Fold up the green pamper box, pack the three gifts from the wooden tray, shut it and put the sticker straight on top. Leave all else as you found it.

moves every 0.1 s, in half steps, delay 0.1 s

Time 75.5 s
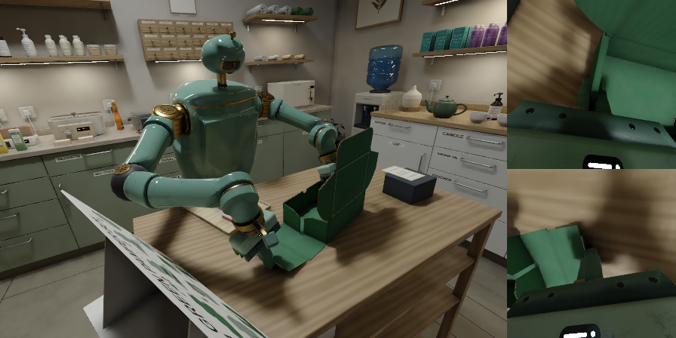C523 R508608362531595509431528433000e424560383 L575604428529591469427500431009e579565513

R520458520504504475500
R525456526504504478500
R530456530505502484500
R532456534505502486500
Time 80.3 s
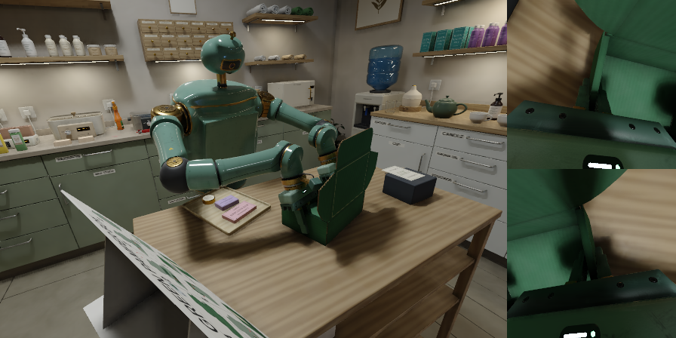C523 R537606389524594476428501431011e452558388 L575604428529591469428500431009e579565513

R498510496491498496497
R498512496484498488500
R498516499480500483500
R497518500482498484500
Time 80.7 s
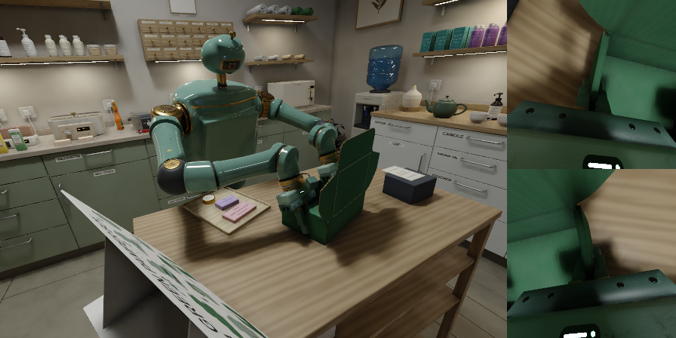C523 R537606389530590469428500431009e450560387 L575604428529591469427500431009e579565513

R494520501485498494500
R491522498485498504504
R492522497484496505500
R494522495485498504500
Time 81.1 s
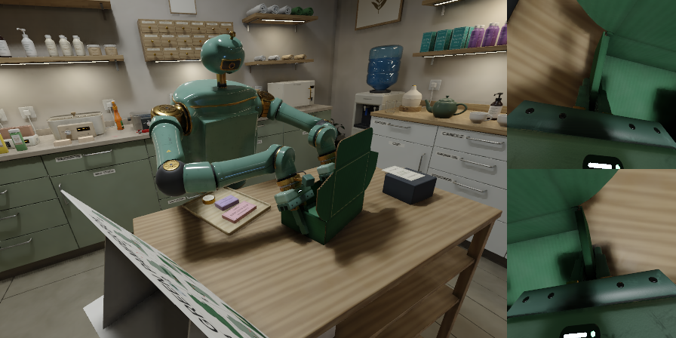C523 R536606388530588463428496431014e450560387 L574604428529591469427500432009e579566513

R494520495487498500500
R494520495486500499500
hold
hold
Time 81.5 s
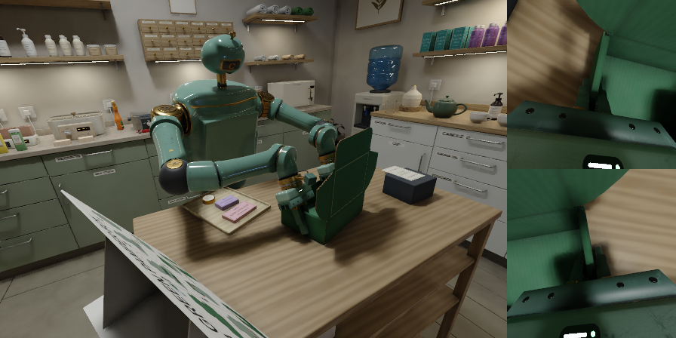C523 R536606388528587460429491430015e451560388 L574604428529590468427500432009e579566513

hold
R500510500500502490509 L503500500500498500517
R503498502509502484511 L502494501
R501480506510502490500 L498454506
R494462508509502502500 L492412511500494500504
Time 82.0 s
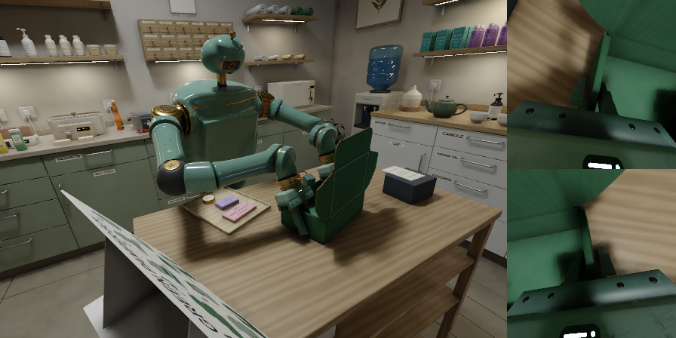C523 R536606389531589465429497430026e449560387 L575604428529591469427499432026e579565513

R493450510506500505500 L494396525500478507500
R492452507503500502500 L497400538496458515508
R491454506 L504408548496440522500
R488456506500500500505 L509416554496428529500
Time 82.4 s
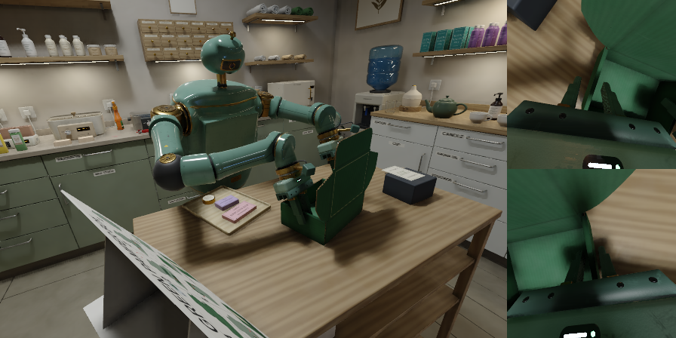C523 R535597390529591470428500430026e450555386 L574584434529592472439495421038e583552513

R479462504 L517430550495426536500
R469470502500500500507 L527444540497428545500
R461480499 L536458529498432553500
R457490498502502501506 L540464520495436556497
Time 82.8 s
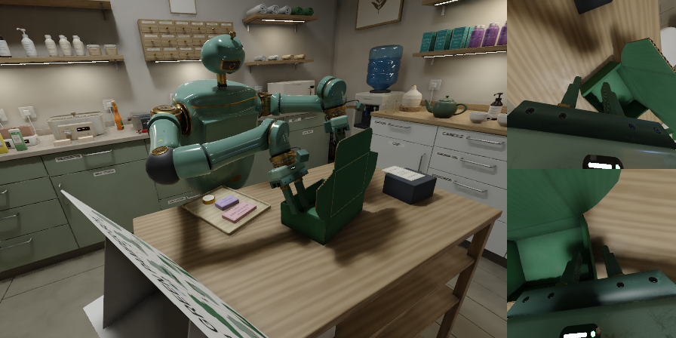C523 R531589391530591470429500430038e446550384 L578569444516597482492483402038e587536520

R452494497 L544466518494436558500
R451494499499500502506 L545466516494440558500
R452494497 L546464515494438558500
R457496498 L543468512493442552500
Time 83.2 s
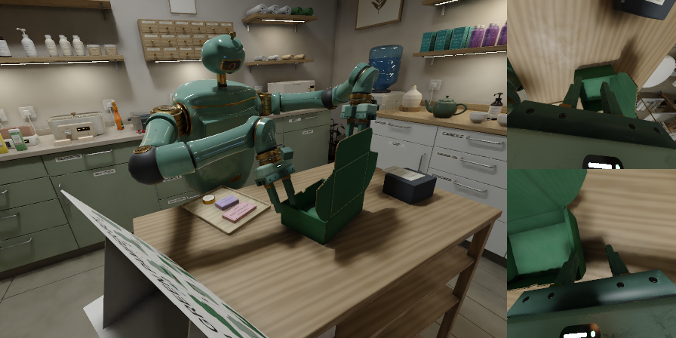C523 R521587390529591469428500430050e437548381 L587561448482596478545487411035e589533527

R473498500 L527482508496466532500
hold
L500498500500498500500
hold
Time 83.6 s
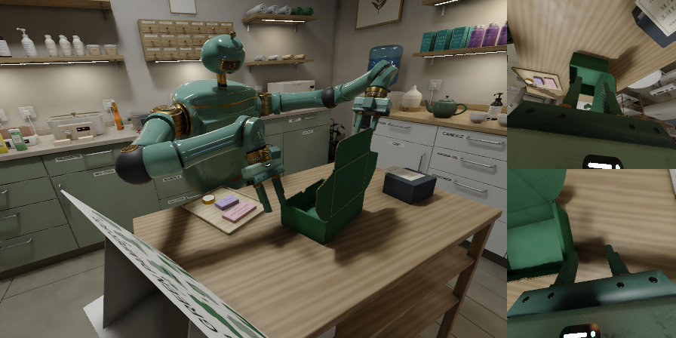C523 R515586390529591469428499430050e431547381 L593556449465588468569500427035e590532531

hold
hold
R499492502 L497492500
R499480502e496478505 L496480502e494486498
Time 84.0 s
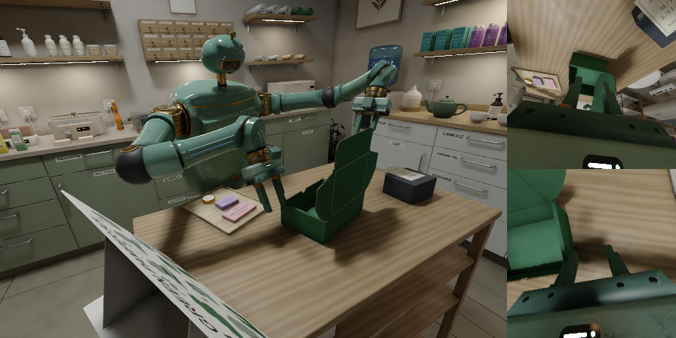C523 R515586390529591469428499430050e432547381 L593556449466588467569500428035e590532531

R499466502e493462510 L498466503e490472497
R498454503e492452511 L498454503e485460496
R496450502e492450511 L496450502e485458494
R500444500e493446512 L497446500e485452494
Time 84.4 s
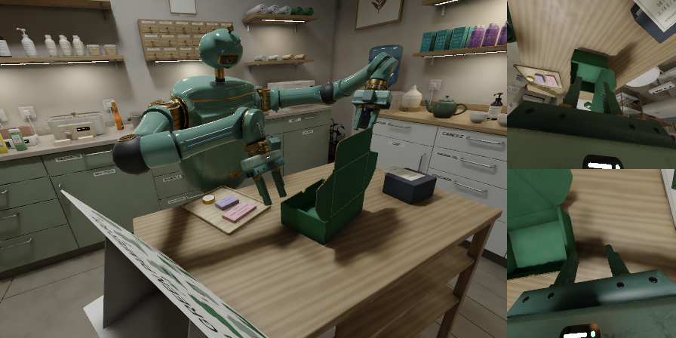C523 R515579390529591469428499430050e431540382 L593549450466588467569500428035e588527530

R500448500500500497500e494448511 L499450502e485452494
R499454502e494454511 L499454502e486456495
R497462500500500500500e496462509 L500462500498500499500e488462496
R500464500e497462510 L500464500e488464496
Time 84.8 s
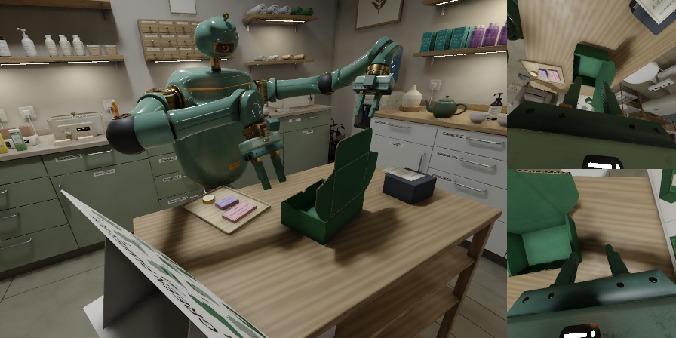C523 R514568390530590469428500430050e429529385 L592538450466588467569500428035e584516529

R500462500e497460510 L499462502e486460495
R499458502e497456510 L499458502e485456494
R499454502e497454510 L499456502e486454492
R500456500e497456510 L500458500e486456492
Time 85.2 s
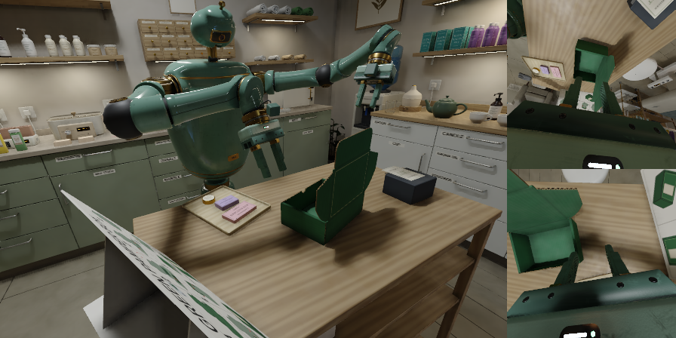C523 R515560390529590469428500430050e429520387 L592530450466588467569499427035e582508528

R500456500e497456510 L500456500e484454491
R499456502e497454510 L499456502502500501500e486454489
R499458502e498456509 L499458502e486456489
R500460500e498460509 L498462499e487460490
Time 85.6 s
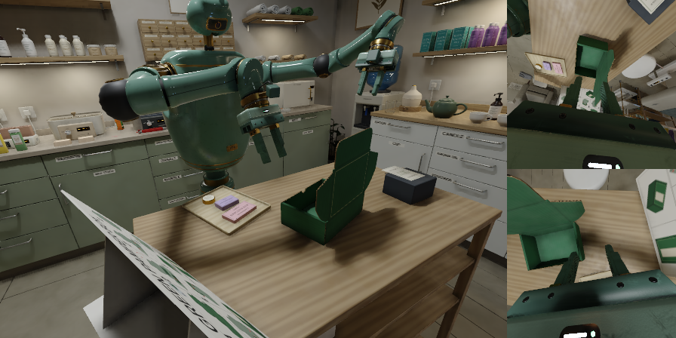C523 R515550390529591469428500430050e428510389 L593520450466588467569499427035e578498526

R500466500e498462509 L500466500e488464493
R500476500e498468509 L500476500e489470494
R498486499502500501500 L500486500e494484495
L500498500
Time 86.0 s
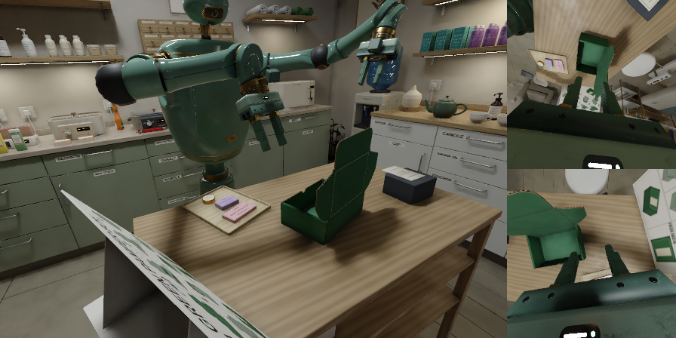C523 R515543390529591469428500430050e428501391 L593513449466588467569500427035e575490524

R500500500
hold
hold
hold
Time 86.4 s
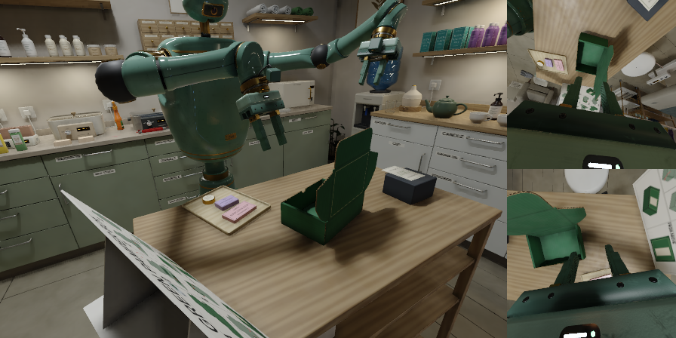C523 R515543389529591470428500430050e428501391 L593513449466588467569500427035e575490524

R475532531498500499510
R449566559498500499520
R437578571
R439578569500500500510
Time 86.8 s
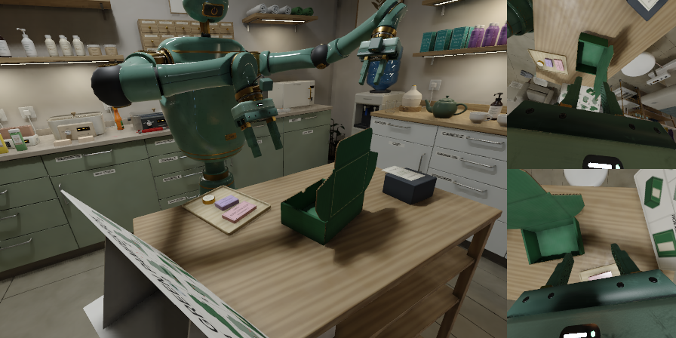C523 R510550396529591469428500430070e424504391 L593513449466588467569500427035e575490524

R439578569
R441578569502500501510
R439580569
R439576569500498500507
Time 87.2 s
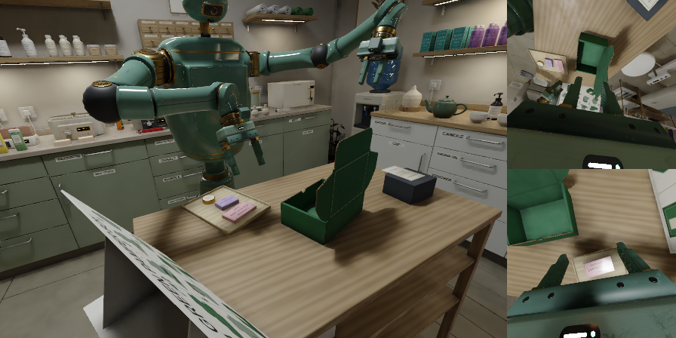C523 R496567410529590469428500431090e416513393 L593513449466588467569500427035e575489524

R437576571
R439574569
R433568573
R433556573
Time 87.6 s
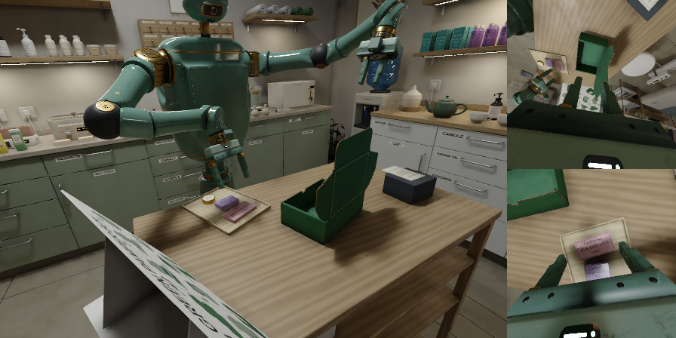C523 R483584425530590469428500430097e410524397 L593513449466588467569500427035e575489524

R457532548
hold
hold
hold
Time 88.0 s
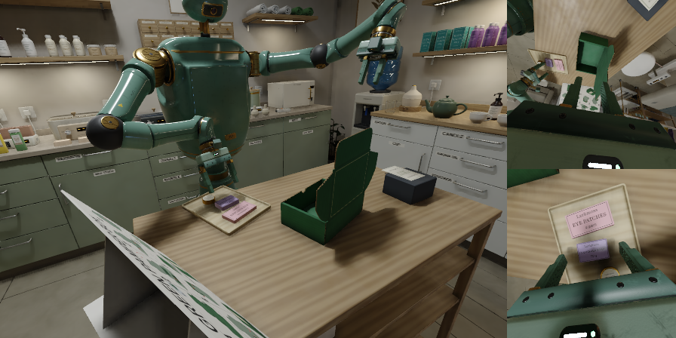C523 R474592435530590469428500430097e407531401 L593512449466588467569499427035e575489524

hold
hold
hold
R498498499
